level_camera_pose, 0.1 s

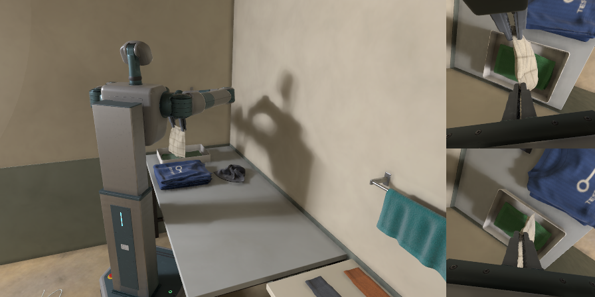R -270 624 1996, 7 96 28, -71 24 -66, 9. L -355 624 2084, 20 97 14, -67 24 -70, 4. Base. Camera 900, 1 36 93, 100 -2 0
R433656749507596528429524434009 L411656771520597514433524430004 B500500500

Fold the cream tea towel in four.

R439652752504596527441525423005 L415652770519597517446525420005
